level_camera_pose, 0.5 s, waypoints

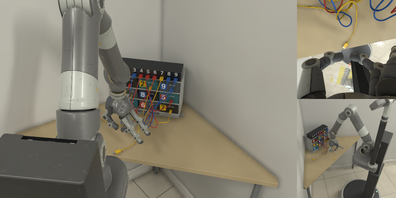R -131 831 921, -3 100 -5, 87 0 -49, 16, tips 0 -20 158, 30 124 157, 0 19 160, -30 123 158. Base. Camera 955, 0 59 81, 100 1 0
R467708480497600495587500451016t500500500i500500500m500500500r500500500 B500500500

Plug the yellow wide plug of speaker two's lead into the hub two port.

R468726479495600496548499412015m500500501r500502499
